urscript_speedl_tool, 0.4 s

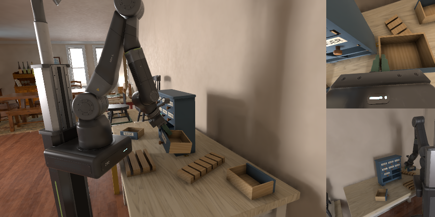R 16 309 845, 53 82 21, 23 11 -97, 5. Base. Camera 1252, -1 21 98, 100 4 0

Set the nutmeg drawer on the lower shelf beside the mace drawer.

speedl(in_tool([-0.023, -0.037, -0.021, -0.13, -0.18, 0.18]), a=5)
rq_move(255)
set_base([0.000, 0.000, 0.000])
